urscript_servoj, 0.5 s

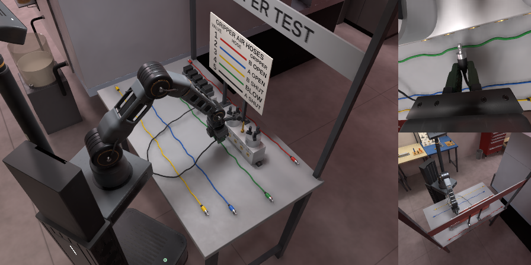R joints 34 39 105 1 26 -4, 466 -270 87, 15 -9 -98, -51 -86 0, 15. Torso joints 583. Base. Camera -436 -671 1227, 58 33 -75, 49 -87 0
servoj([0.5913, 0.6730, 1.8270, 0.0207, 0.4615, -0.0712])
rq_move(213)
set_torso([0.583])
set_base([0.000, 0.000, 0.0000])

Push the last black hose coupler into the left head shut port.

servoj([0.5646, 0.7501, 1.7958, 0.0420, 0.4121, -0.1024])
rq_move(254)
